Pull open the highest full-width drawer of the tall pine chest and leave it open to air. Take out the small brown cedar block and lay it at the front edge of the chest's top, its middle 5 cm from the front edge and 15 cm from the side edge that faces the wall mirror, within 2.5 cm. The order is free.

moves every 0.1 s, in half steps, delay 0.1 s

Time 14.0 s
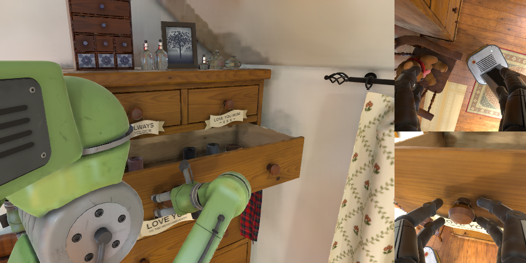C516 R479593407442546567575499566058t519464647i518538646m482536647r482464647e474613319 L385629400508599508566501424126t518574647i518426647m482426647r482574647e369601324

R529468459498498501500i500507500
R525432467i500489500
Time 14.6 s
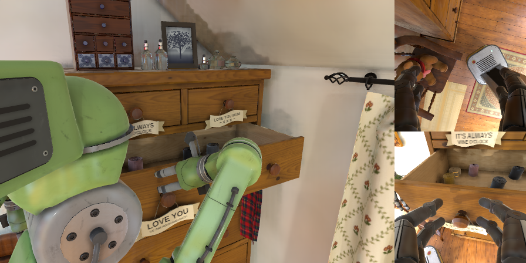C516 R482571404442546567576500565057t519464647i518538647m482536647r482464647e481603324 L385629400508599508566501424126t518574647i518426647m482426647r482574647e369601324

R451438564483504487500
R437464573477504482500
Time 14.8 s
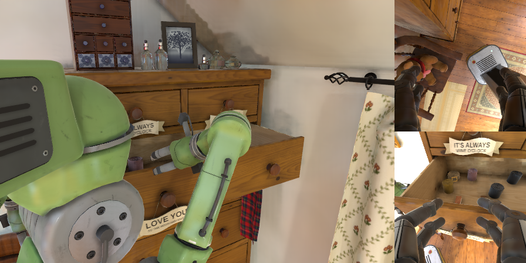C516 R477562413446554564577501564056t519464647i518536647m482536647r482464647e486593335 L385629401508599508566501424126t518574647i518426647m482426647r482574647e369601324

R428488576474502479500
R423502575473502475500
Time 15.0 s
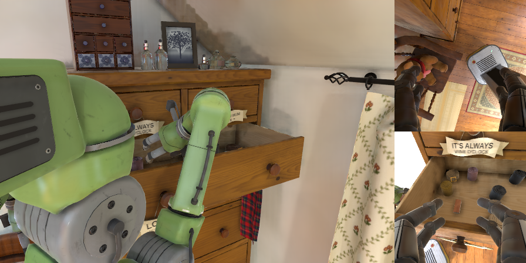C516 R471561420449561560577501564056t519464647i518536647m482536647r482464647e485589339 L385629401508599508566501425126t518574647i518426647m482426647r482574647e369601324

R425522568473506475500
R433546559473508475500
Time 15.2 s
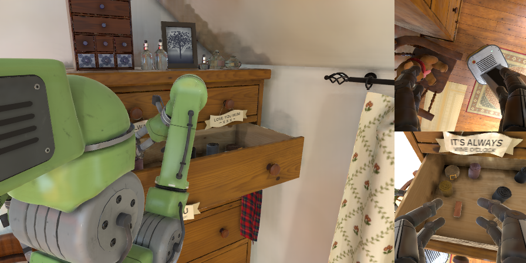C516 R463561428455572553577501564056t519464647i518536647m482536647r482464647e481582346 L385629401508599508566501425126t518574647i518426647m482426647r482574647e369601324

R446574547474512479500
R462594531477514482500e450514546
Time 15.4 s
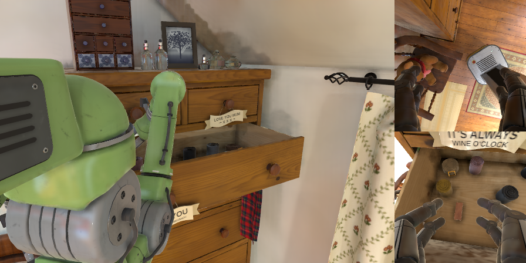C516 R456567434463580547579501561056t519464647i518536647m482536647r482464647e475578352 L385629401508599508566501425126t518574647i518426647m482426647r482574647e369601324

R475608519482514485500e460528526
R486612509487512487500e469536514
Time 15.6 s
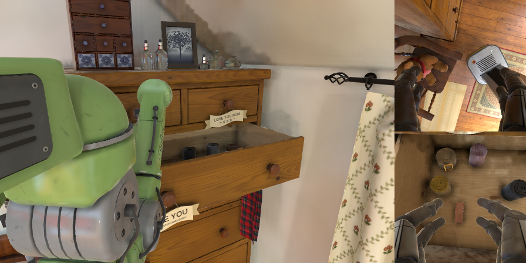C516 R452577438470586541582501557056t519464647i518536647m482536647r482464647e471579354 L385629401508599508566501425126t518574647i518426647m482426647r482574647e369601324

R494604502491508492500e480538509
R499584498
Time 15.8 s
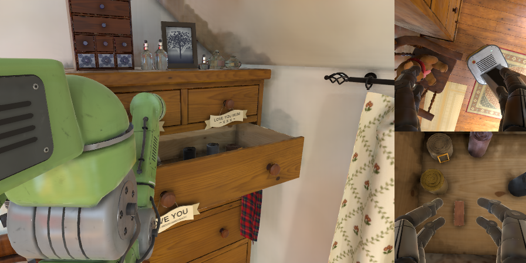C516 R451589439476589538585500553056t519464647i518536647m482536647r482464647e468583353 L385629401508599508566501424126t518574647i518426647m482426647r482574647e369601324

R503554495
R502528493
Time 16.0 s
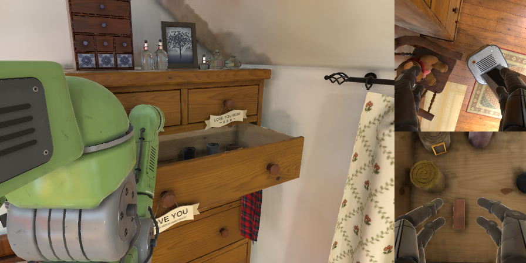C516 R450596440476590538585500553056t519464647i518536647m482536647r482464647e468587351 L385629401508599508566501424126t518574647i518426647m482426647r482574647e369601324

hold
hold
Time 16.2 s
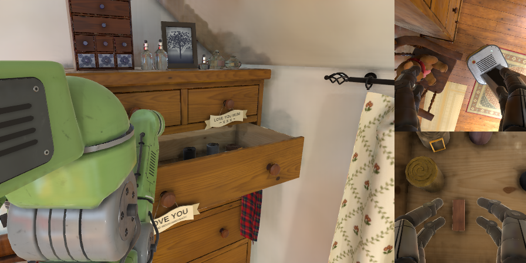C516 R450598440476589538585500553056t519464647i518536647m482536647r482464647e468590350 L385629401508599508566501424126t518574647i518426647m482426647r482574647e369601324

hold
R504502494
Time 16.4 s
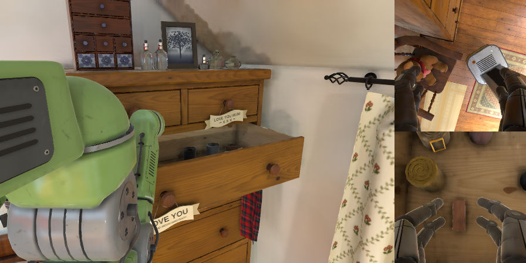C516 R450598440476589538585500553056t519464647i518536647m482536647r482464647e468590350 L385629401508599508566501425126t518574647i518426647m482426647r482574647e369601324

hold
R506504492
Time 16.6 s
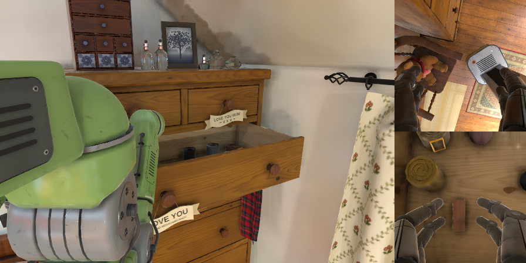C516 R450598440476589538585500553056t519464647i518536647m482536647r482464647e468590350 L385629401508599508566501425126t518574647i518426647m482426647r482574647e369601324

R507504489
hold
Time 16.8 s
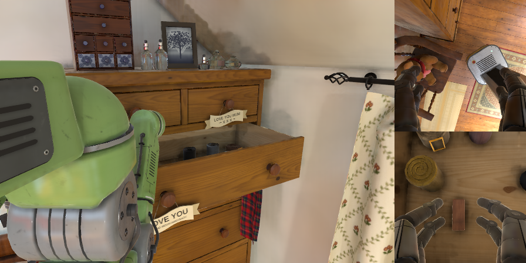C516 R451598439476589538585500553056t519464647i518536647m482536647r482464647e468590350 L385629401508599508566501424126t518574647i518426647m482426647r482574647e369601324

hold
hold
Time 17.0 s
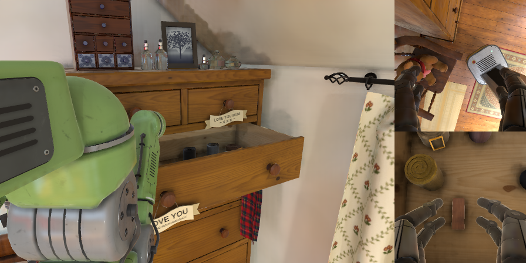C516 R451598439476589538585500553056t519464647i518536647m482536647r482464647e468590350 L385629401508599508566501424126t518574647i518426647m482426647r482574647e369601324

R500524494500502500500t500505500i500495500m500496500r500505500
R498544492500504500500t500504499i500495499m500495499r500505499
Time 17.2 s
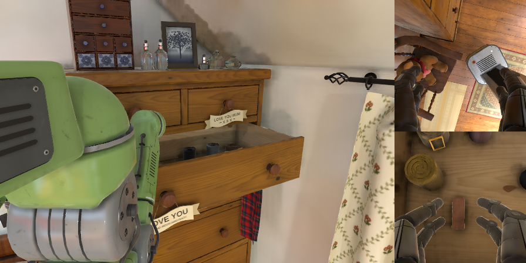C516 R451598439476589538585500553055t519465647i518536647m482536647r482465647e468590350 L385629401508599508566501424126t518574647i518426647m482426647r482574647e369601324

R498548492t500510498i500486497m500486497r500514497
R499536492503502501500t500501500i500499500m500499500r500501500
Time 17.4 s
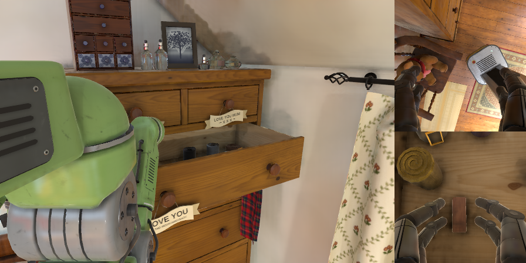C516 R450604439477590538586500551047t519469646i518532646m482532646r482469646e467593348 L385629401508599508566501425126t518574647i518426647m482426647r482574647e369601324

R502520493i500502501m500502501
R502508493
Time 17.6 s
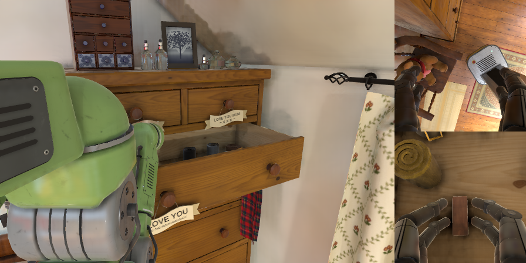C516 R450607438477589539586500551041t519471646i518528646m482528646r482473646e467595347 L385629401508599508566501425126t518574647i518426647m482426647r482574647e369601324

hold
Rr500497501
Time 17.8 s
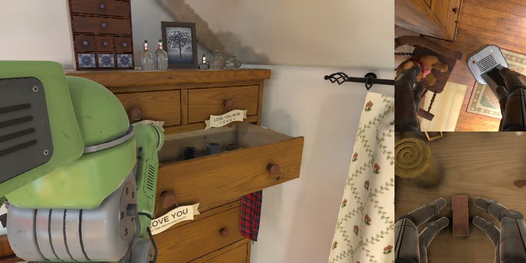C516 R450607438477589539586500551045t519469647i518531647m482530646r482471646e467596346 L385629401508599508566501425126t518574647i518426647m482426647r482574647e369601324

Rt500503500i500497500m500498501r500501501
R503502497t500508500i500491500m500492501r500507501
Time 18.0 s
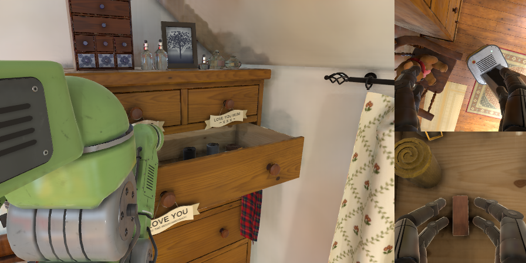C516 R450607438477589539586500551046t519469647i518531647m482530646r482471646e467596346 L385629401508599508566501424126t518574647i518426647m482426647r482574647e369601324

R503500497t500512500i500488500m500488500r500511500
Rt500506500i500495500m500494500r500505500
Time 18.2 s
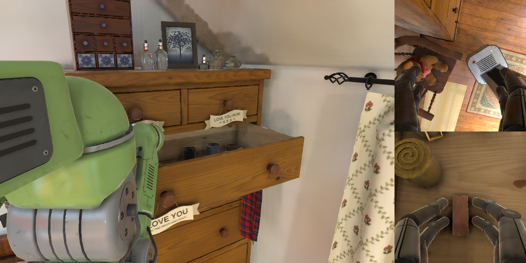C516 R450607438477589539586500551035t519475647i518526647m482526647r482474647e467596347 L385629401508599508566501425126t518574647i518426647m482426647r482574647e369601324

R503498495t500505499i500493498m500493498r500507498
R501480496503502501500t500508497i500487496m500488496r500513496
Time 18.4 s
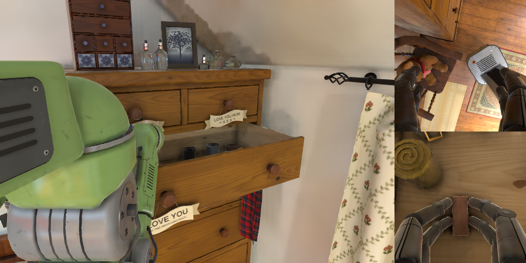C516 R450607439477589539586500551026t519479647i518521647m482521647r482478647e467596347 L385629401508599508566501425126t518574647i518426647m482426647r482574647e369601324

R501458496505502503500t500511496i500483494m500483494r500518494
R499434498508502504500
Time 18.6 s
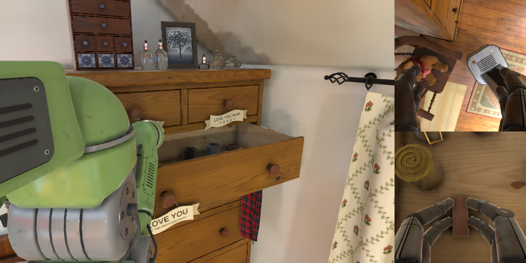C516 R450604439477589540586500550012t519485645i518513644m482520646r482480646e467595347 L385629401508599508566501425126t518574647i518426647m482426647r482574647e369601324

R499416503508502506500i500494498
R497402503511502507500e494446552
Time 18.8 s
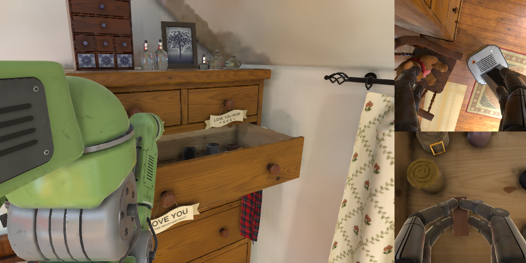C516 R449593440475587544587500550000t519490643i518505641m482520646r482481646e467589349 L385629401508599508566501425126t518574647i518426647m482426647r482574647e369601324

R497398503511504507500e494448554
R496398501511504507500i500501500r500515495
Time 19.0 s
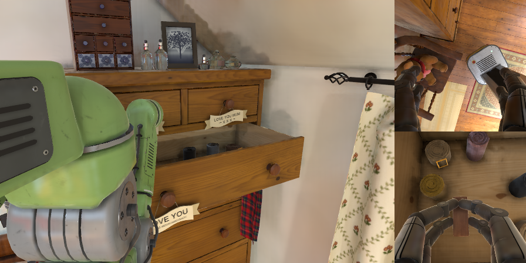C516 R449582441474584547588500548000t519490643i518505641m482520646r482481646e468584352 L385629401508599508566501425126t518574647i518426647m482426647r482574647e369601324

R494398500513504506500t500500501m500485495r500514495
R491398497512506505500e487444550
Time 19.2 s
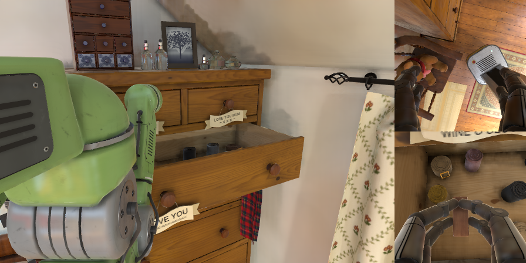C516 R448574441473582550588500547000t519490643i518505641m482520646r482481646e468581353 L385629401508599508566501425126t518574647i518426647m482426647r482574647e369601324

R489396493512506505500
R487396494512506505500t500499500i500501501m500486496r500513496
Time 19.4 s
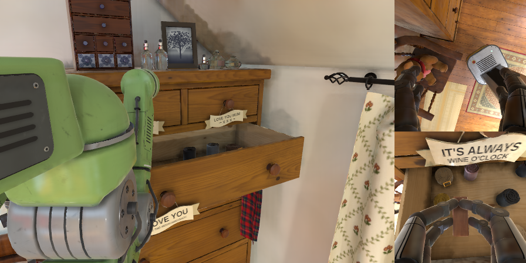C516 R446560442473579555589499545000t519490644i518506641m482520646r482481646e467572357 L385629401508599508566501425126t518574647i518426647m482426647r482574647e369601324

R485400492513508506500t500493503i500511505m500497501r500502501
R485398492513508506500i500511505m500496501r500503501
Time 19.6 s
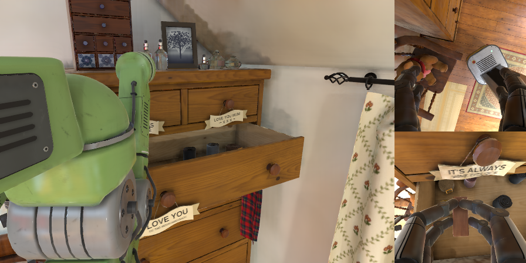C516 R445551442473577558590499543001t519489644i518507642m482520646r482481646e466569357 L385629401508599508566501425126t518574647i518426647m482426647r482574647e369601324

R485398492513508506500m500495500e475438548
R484398490514508504500m500494499r500505499
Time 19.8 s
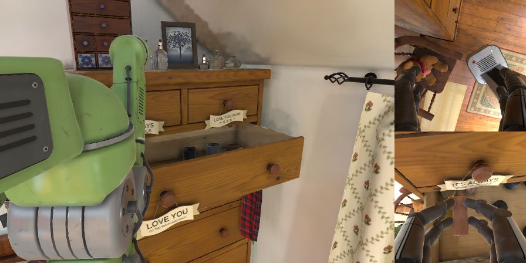C516 R443541442473574561591500541015t519484646i518515646m482520648r482480648e465562358 L385629401508599508566501425126t518574647i518426647m482426647r482574647e369601324

R484400490512508505500r500506499
R485400492512508505500m500493498r500507498
